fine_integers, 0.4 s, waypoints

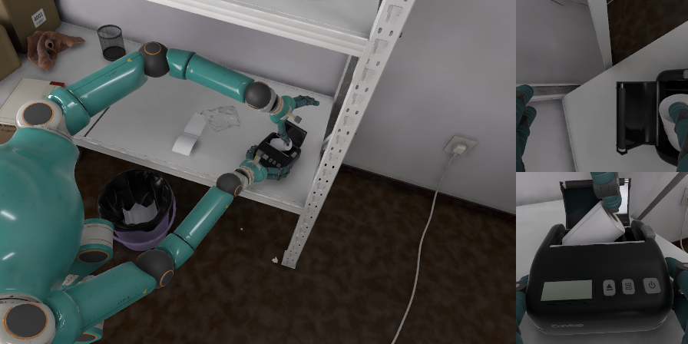R 734 318 30, 67 65 -34, 70 -72 1, 118, tips 0 -71 145, 12 64 147, -12 64 147. L 820 381 143, 69 25 -68, -54 -46 -71, 126, tips 0 75 145, 12 -74 147, -12 -74 147. Camera 486 -437 981, 16 59 -79, 99 -13 11
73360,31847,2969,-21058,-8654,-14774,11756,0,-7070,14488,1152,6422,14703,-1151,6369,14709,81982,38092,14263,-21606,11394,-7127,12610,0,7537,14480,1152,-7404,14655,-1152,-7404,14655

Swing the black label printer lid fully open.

73644,31608,2942,-21155,-8514,-14827,10228,0,-3665,14998,1151,4036,14907,-1152,3685,14912,80591,39495,15584,-21518,11550,-6929,12610,0,7891,14373,1151,-7405,14655,-1152,-7405,14655
